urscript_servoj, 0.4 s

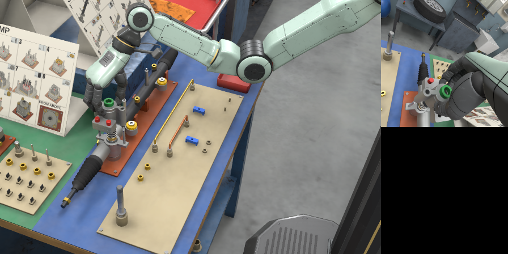R joints -14 42 75 24 -88 -36, 740 259 1115, 0 0 -100, 57 82 0, 37, tips 19 26 148, 30 83 150, 7 82 150, -14 50 70. Torso joints 786. Camera 276 1249 2034, 16 -72 -68, -96 -26 5
servoj([-0.2370, 0.7321, 1.3112, 0.4117, -1.5279, -0.6320])
rq_move(173)
set_thumb([0.019, 0.026, 0.148])
set_index([0.030, 0.083, 0.150])
set_middle([0.007, 0.082, 0.150])
set_ring([-0.014, 0.050, 0.070])
set_torso([0.786])

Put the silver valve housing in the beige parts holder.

servoj([-0.2371, 0.7597, 1.3405, 0.4112, -1.5834, -0.6070])
rq_move(206)
set_thumb([0.021, 0.054, 0.141])
set_index([0.029, 0.068, 0.146])
set_middle([0.007, 0.070, 0.145])
set_ring([-0.014, 0.051, 0.068])
